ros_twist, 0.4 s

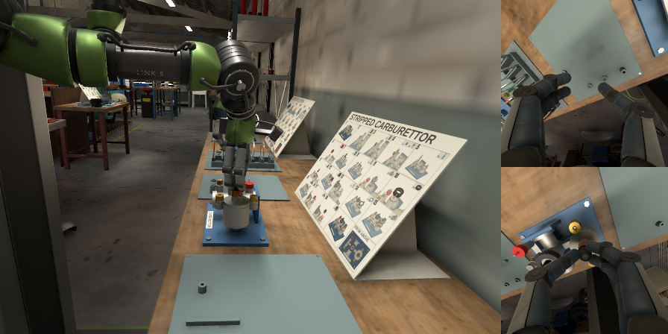R 413 -56 122, -1 -1 -100, -31 -95 2, 9, tips 0 -15 145, 12 11 146, -12 13 146. L 396 239 145, 15 18 -97, -62 -75 -23, 40, tips 0 29 146, 12 -28 146, -12 -28 146. Base. Camera 388 -641 331, 8 96 -28, 100 -7 6

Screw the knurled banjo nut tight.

right_twist: {linear: {x: 0.002, y: 0.001, z: 0.000}, angular: {x: 0.01, y: -0.01, z: -0.83}}
right_gripper: {position: 0.000}
right_thumb: {thumb_x: 0.000, thumb_y: -0.012, thumb_z: 0.003}
right_index: {index_x: 0.000, index_y: 0.007, index_z: 0.001}
right_middle: {middle_x: 0.000, middle_y: 0.008, middle_z: 0.004}
left_twist: {linear: {x: 0.000, y: 0.000, z: 0.000}, angular: {x: 0.00, y: 0.00, z: 0.00}}
left_gripper: {position: 0.040}
left_thumb: {thumb_x: 0.000, thumb_y: 0.000, thumb_z: 0.000}
left_index: {index_x: 0.000, index_y: 0.000, index_z: 0.000}
left_middle: {middle_x: 0.000, middle_y: 0.000, middle_z: 0.000}
cmd_vel: {linear: {x: 0.000, y: 0.000}, angular: {z: 0.000}}
